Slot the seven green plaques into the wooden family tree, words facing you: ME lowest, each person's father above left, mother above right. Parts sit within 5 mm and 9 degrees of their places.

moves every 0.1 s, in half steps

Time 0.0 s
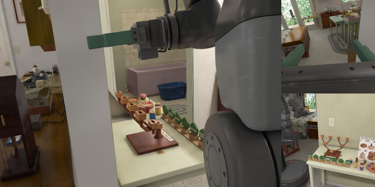C515 R475501358401507487487504599110e531426304

hold
B500498501
B500493503
B500486506
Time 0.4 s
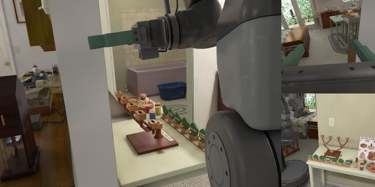C515 R476501359401507486487504599110e532426304

B501479509
B501473512
B501466516
B502460519
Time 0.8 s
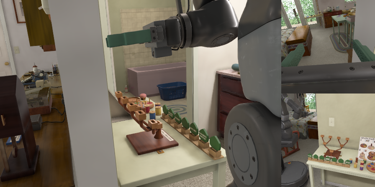C515 R484501363402507482483504598110e541426310

B502455521
B502450522
B503445525
B503440527
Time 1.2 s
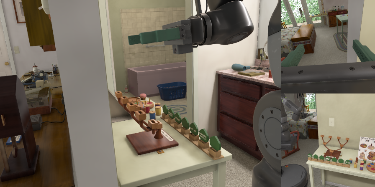C515 R495501370403507476477504597110e557426322

B503436529
B503433531
B504431532
B504429532
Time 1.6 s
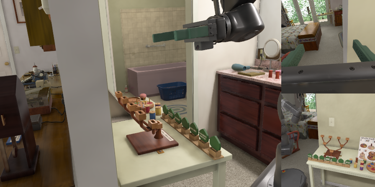C515 R512501383406507468468504595110e578426340

B504428533
B504427533
B504427533
B504428533
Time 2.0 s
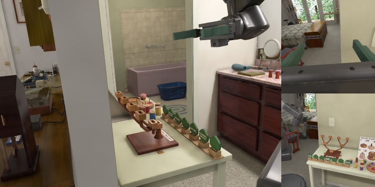C515 R531501400410507457458504590110e599426362

B504429533
B504431532
B503434530
B503437529
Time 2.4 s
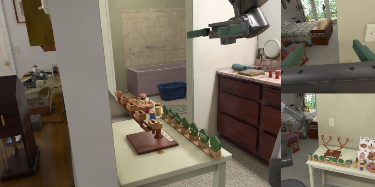C515 R545501416414507449449504586110e616426384

B503441527
B503445525
B502450523
B502455520
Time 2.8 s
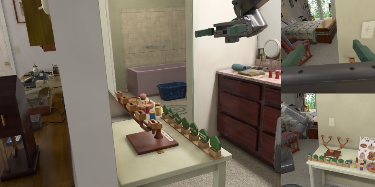C515 R553501427418507443444504582110e629426404

B502461518
B501467515
B501474512
B500480509
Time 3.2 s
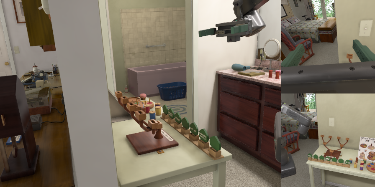C515 R560501437421507439439504580110e635426416

B500487506
B500494503
hold
hold
